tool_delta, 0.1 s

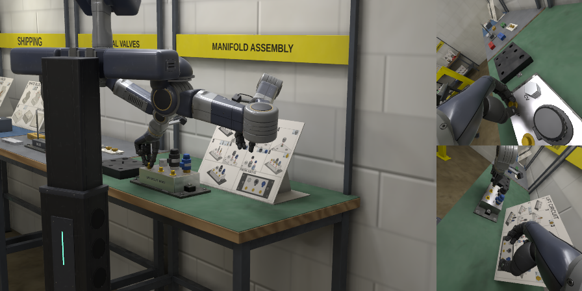R 93 372 1992, 0 100 -1, -45 0 89, 43, tips 15 18 124, 24 75 125, 6 76 125, -10 40 66, -22 39 59. L -257 484 2257, -4 100 2, 63 4 -77, 6, tips 15 -35 124, 23 -56 125, 6 -56 126, -10 -43 56, -22 -42 51. Base. Camera 571, 0 18 98, 100 0 0

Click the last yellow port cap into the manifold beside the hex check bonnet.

R500500500500500500499t500500500m500500500r500500499l500500499 L500501509500500500494t500489496i499506498m500506497r500500500l500500500 B500500500
